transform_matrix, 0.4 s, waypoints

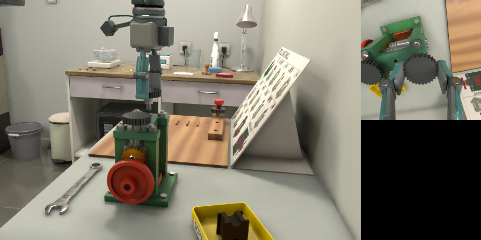R 776 98 200, 0 0 -100, 20 98 0, 48. Base. Camera 931 -569 336, -13 95 -28, 99 14 3
matrix: -0.979 0.204 0.000 0.776 0.204 0.979 0.002 0.098 0.000 0.002 -1.000 0.200; gripper: 0.048
base: 0.000 0.000 0.000

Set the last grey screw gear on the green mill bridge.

matrix: -0.979 0.202 0.000 0.776 0.202 0.979 0.001 0.098 0.000 0.001 -1.000 0.194; gripper: 0.039
